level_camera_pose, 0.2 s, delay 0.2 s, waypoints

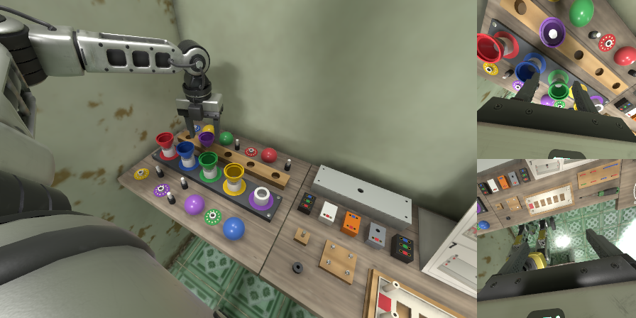R 378 103 -59, 0 100 0, 84 0 -55, 110. L -99 356 448, 0 100 -1, 99 0 -16, 64. Base. Head 33 46. Camera 1314, 0 72 70, 100 0 0
R595526235500600500584500445110 L475589362500600499599500484064 B500500500 E500500

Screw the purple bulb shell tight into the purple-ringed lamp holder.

L472598380500600500588500548069 B499500500 E496499
